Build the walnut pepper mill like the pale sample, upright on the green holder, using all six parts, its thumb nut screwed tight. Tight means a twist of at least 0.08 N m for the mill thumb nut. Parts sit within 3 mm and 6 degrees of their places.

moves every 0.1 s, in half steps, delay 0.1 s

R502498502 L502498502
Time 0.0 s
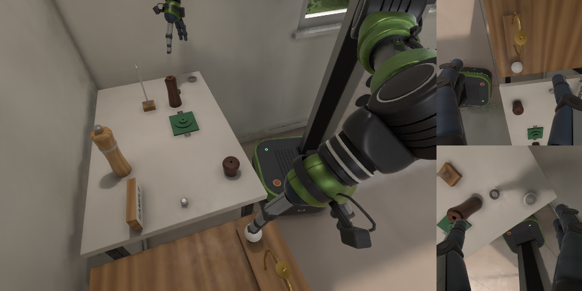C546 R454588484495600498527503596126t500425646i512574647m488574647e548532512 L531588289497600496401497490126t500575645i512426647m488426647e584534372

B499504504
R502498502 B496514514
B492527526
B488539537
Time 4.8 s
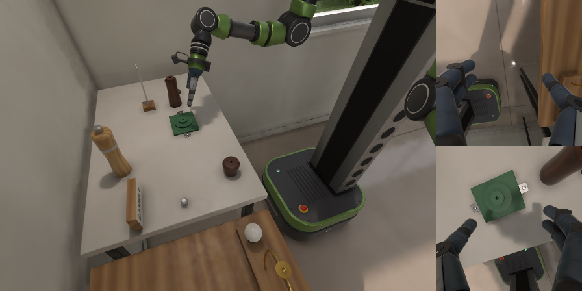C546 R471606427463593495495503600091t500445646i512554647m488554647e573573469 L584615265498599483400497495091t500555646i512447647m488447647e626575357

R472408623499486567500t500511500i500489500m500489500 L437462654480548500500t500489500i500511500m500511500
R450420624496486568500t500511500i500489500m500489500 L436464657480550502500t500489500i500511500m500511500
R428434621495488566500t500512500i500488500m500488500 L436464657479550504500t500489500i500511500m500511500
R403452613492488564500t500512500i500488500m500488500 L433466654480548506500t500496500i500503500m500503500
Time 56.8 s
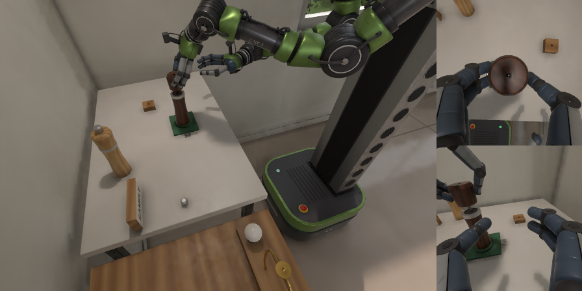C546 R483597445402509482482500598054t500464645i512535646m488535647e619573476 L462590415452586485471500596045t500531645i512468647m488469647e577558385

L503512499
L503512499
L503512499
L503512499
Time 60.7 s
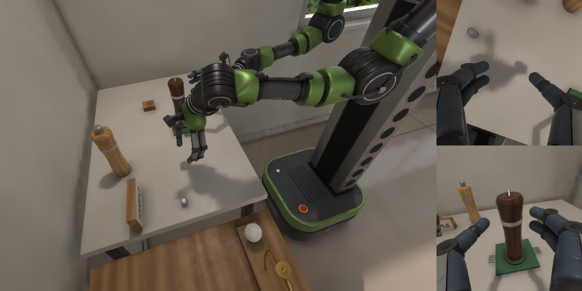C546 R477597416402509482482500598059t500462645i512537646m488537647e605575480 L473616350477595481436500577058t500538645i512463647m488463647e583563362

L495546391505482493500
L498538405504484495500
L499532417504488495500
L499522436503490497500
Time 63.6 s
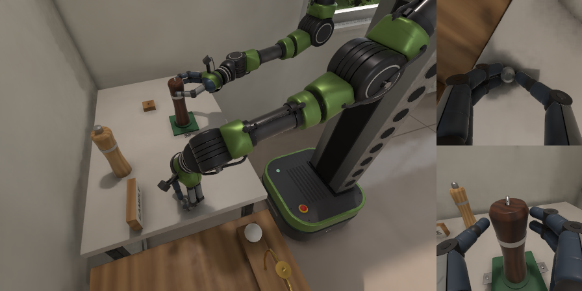C546 R463598414402509482482500598059t500462645i512537646m488537647e593576475 L472635327484597482427500568013t500515642i512484645m488485644e572553351

Lt500509503i500494502m500492503
Rt500504500i500496500m500496500 Lt500498501i500503501m500500502
Rt500505500i500495500m500495500 Lt500490500i500505500m500503501
Rt500505500m500495500 Lt500492500i500506500
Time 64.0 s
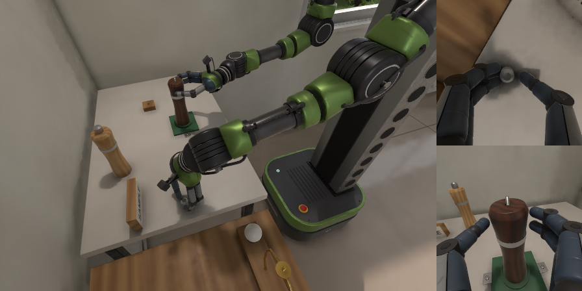C546 R463598414402509482482500598058t500462645i512537646m488537647e593576475 L472635327483597482427500568024t500522646i512479647m488483646e572553351

Rt500505500i500495500m500495500 Lt500494499i500506499m500505500
Rt500502500i500499500m500499500 Lt500500499i500501499m500505500
Rt500506499i500495499m500496499 Lm500505500
Rt500511497i500491498m500492498 Lt500494498i500504498m500502499
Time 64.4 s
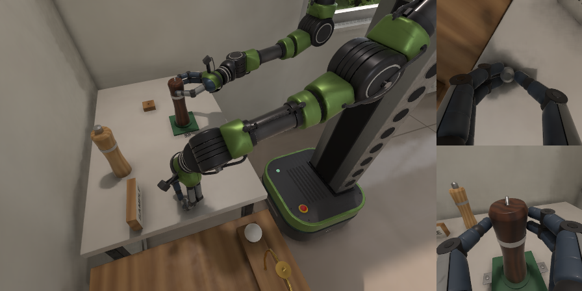C546 R463598414402509482482500598049t500467646i512534647m488532647e593576475 L472635327484597482427500568013t500515646i512484647m488485647e572553351

Rt500512497i500490498m500491498 Lt500489497i500508498m500505498
Rt500513497i500488498m500490498 L501500503t500485495i500511497m500508497
L502484505t500488495m500509497
L501466513i500511496m500510496
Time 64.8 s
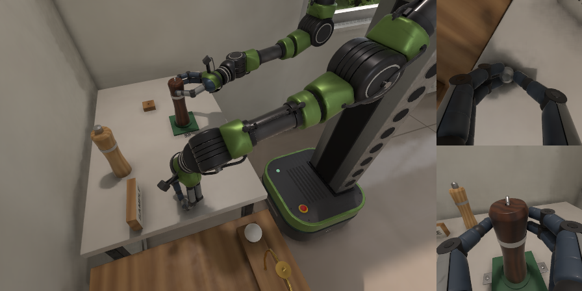C546 R463598414402509482482500598046t500469645i512533646m488531646e593576474 L472635327484597482427500568010t500512645i512485647m488485646e572553351

Rm500490498 L499446532t500492497i500509497m500509497
L498432556t500494497i500508497m500508497
L495424581
L493422602
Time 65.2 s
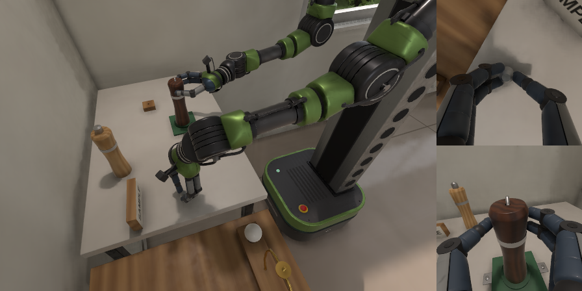C546 R463598414402509482482500598046t500469645i512533646m488531646e593576475 L471628331483597482427500568010t500512645i512485647m488485646e575556354

L492422612500498500500i500507498m500507498
L491422616
L492424619
L492426619500498500500
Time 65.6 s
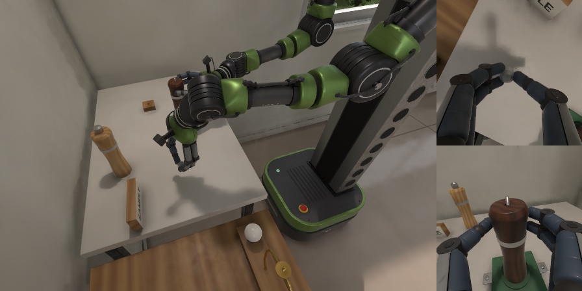C546 R463598414402509482482500598046t500469645i512533646m488531646e593576475 L470615348483597482427500568010t500513644i512485647m488486646e578559361

L489426620500496500500
L489426620500494500500
L488424617500494500500
L489422615500492500500
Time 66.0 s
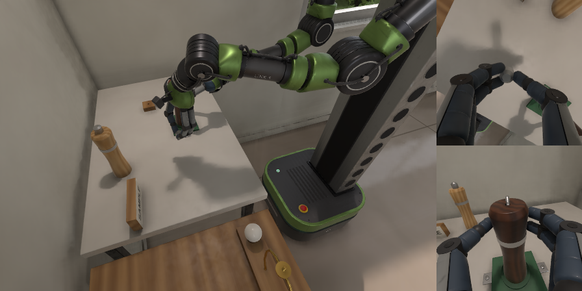C546 R463598414402509482482500598046t500469645i512533646m488531646e593576475 L468602370484597481425500566010t500513644i512486647m488486646e575559371

L487420614502488501500
L485418614502484501500
L485424614501482498500
L485430615500480500500
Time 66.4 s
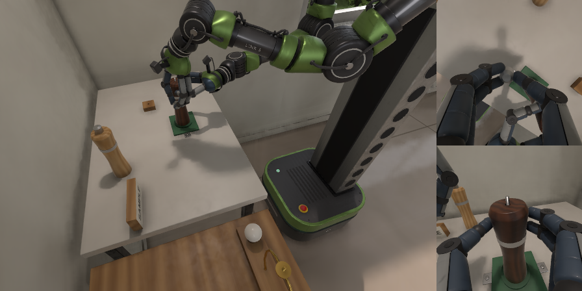C546 R463598414402509482482500598046t500469645i512533646m488531646e593576475 L465589389485597481421500561010t500513644i512486647m488486646e570554380

L484450611500480500500
L487470605500482500500
L489492589500488500500
L493506571500492500500
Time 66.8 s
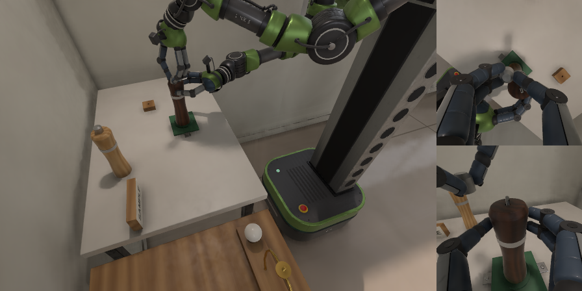C546 R463598414402509482482500598046t500469645i512533646m488531646e593576475 L462581406488597479415500552010t500513644i512486647m488486646e566549387

L496508544
L499504522
L502500505501498503500
hold
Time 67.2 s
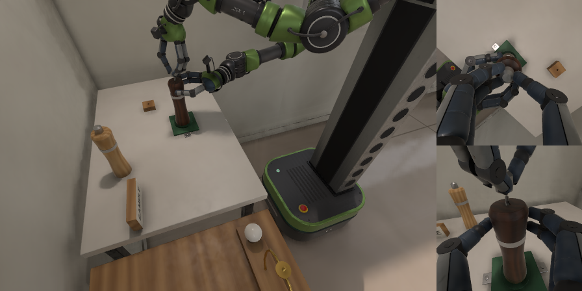C546 R463598414402509482482500598046t500469645i512533646m488531646e593576475 L461582415489597479413501549010t500513644i512486647m488486646e564545392

hold
hold
hold
hold
R503498497 L503498497t500493498m500508496
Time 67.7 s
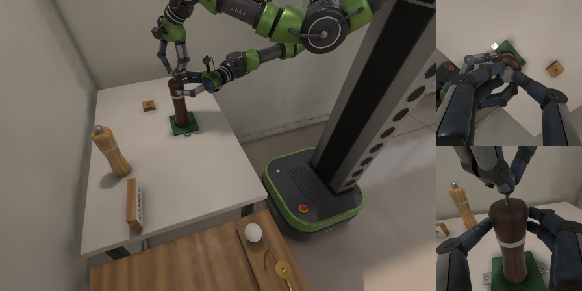C546 R463598414402509482482500598046t500469645i512533646m488531646e593576475 L461582415488597479413500549010t500513644i512486647m488486646e564546392

hold
hold
L502498496501500498500m500506498
L502500496504500495500
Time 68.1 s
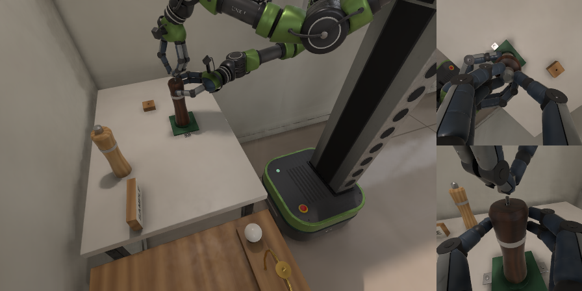C546 R463598414402509482482500598046t500469645i512533646m488531646e593576475 L461582415488597479413500549010t500514645i512486647m488487645e564546392

L499502497505500493500
L501506498
L501508498
L503510499
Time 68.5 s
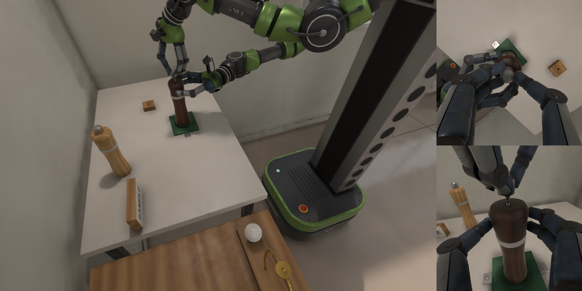C546 R463598414402509482482500598046t500469645i512533646m488531646e593576475 L461583415491598481413502549010t500514645i512486647m488486646e563544392

L503512499
L503512499
L503510499
hold
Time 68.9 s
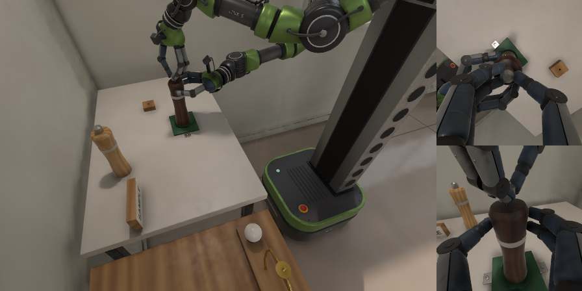C546 R463598414402509482482500598046t500469645i512533646m488531646e593576475 L461586415491598481413502549010t500514645i512486647m488486646e563545391

hold
hold
R502498501499474502500 L507500499498550504500
R500498504501450503500 L512500497498598505500t500494498
R499498508502430501500 L513500495497638507500m500506498
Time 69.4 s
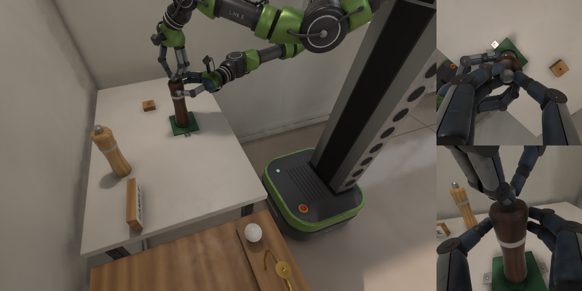C546 R463598414404509475475500597046t500469645i512533646m488531646e592576474 L461586415488598482420502560010t500513645i512486647m488486646e564547389

R496498509502424501500 L511500496500650504500t500493498
R493498510500420500500 L506500496503654503500t500492497i500507497
R493500510500422500500 L504500495504654500500t500491497i500508497m500506498
R494498508501428498500 L503498497504642500500t500492497
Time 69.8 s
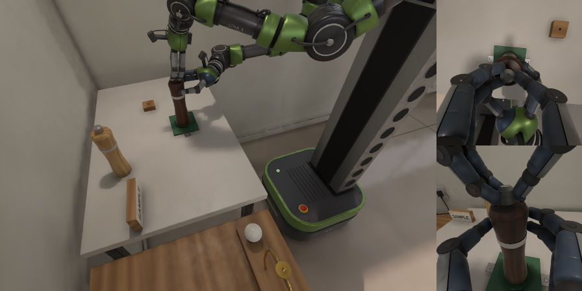C546 R463598415423508437437499578046t500469645i512533646m488531646e576574473 L462586414476597496491502600010t500514645i512486647m488487645e560544383

R495498507501434498500 L502498496503628499500i500507497m500505498
R498498505501444498500 L503498497503608499500
R501498503500462500500 L505498498501572498500
L507498499501536498500t500491496i500508497m500506498
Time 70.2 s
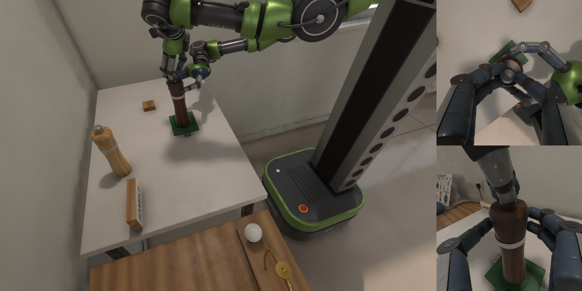C546 R462598415449508414414500551046t500469645i512533646m488531646e557568474 L462586414479597514558501581010t500514645i512486646m488487645e548528381

Lt500490496m500507498
Lt500489496i500509497m500508498
hold
L503498497
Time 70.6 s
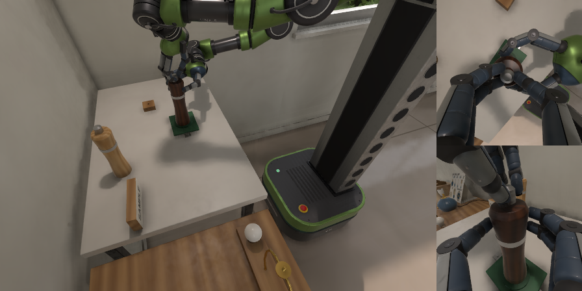C546 R463598416454508412411500546046t500469645i512533646m488531646e555567475 L462586414482597516566500575010t500513645i512486646m488487645e547525381

Rt500511498i500489498m500491499 Lt500490496
Rt500505499i500495499m500496499 L503498497500498500500t500496499i500504499m500503499
Rt500499500i500501500m500501500 L503498499500496500500t500501500i500499500m500499500
R503498497502502501500t500498500i500502500m500502500 L503498499500494500500t500502500i500498500m500498500
R503498497502504501500t500497500i500502500m500502500 L503500499500492500500t500503500i500497500m500497500
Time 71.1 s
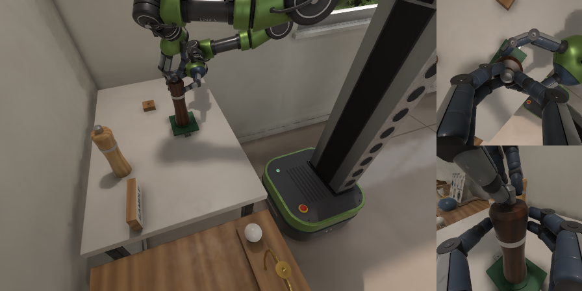C546 R463598416454508412411500546048t500468645i512534646m488532646e555567475 L462586414482597516565500576011t500514646i512486647m488487645e547525381

R503498497500518500500 L503500499500468500500t500504500i500496500m500496500
R507498494500536500500 L504500500500432500500t500506500i500495500m500494501
R509498493500554500500 L507498503500396500500t500504500i500497500
R512496492500566500500t500499500i500499500 L508496506499370502500i500498500m500498501
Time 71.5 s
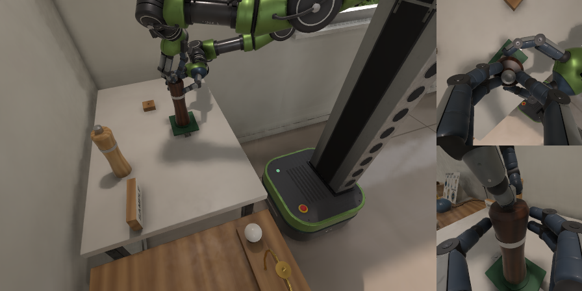C546 R462599415447509416415499553052t500466645i512536646m488534646e561570474 L462587414480597512552500586020t500519646i512481647m488482646e550531381

R512496492499574502500t500498500 L507496505501354503500t500501500m500499501
R510496491497578501500 L502496505501348503500
R508496492497580501500 L499498506503346503500
R508498492497580501500 L496498505500346504500
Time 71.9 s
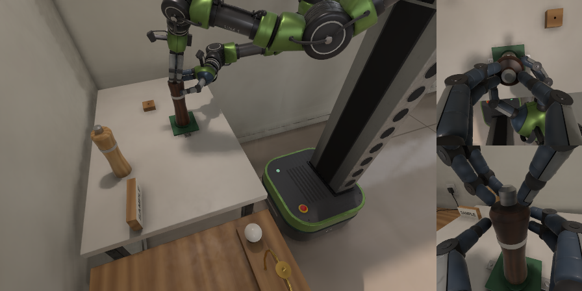C546 R463598414416509447447499585054t500464645i512536646m488534646e586576473 L462587414479597491466502594025t500521646i512480647m488480647e564547386

R507498494499570502500 L494496504500368504500
R508500497500546500500i500499500 L497494503499414506500
hold
hold
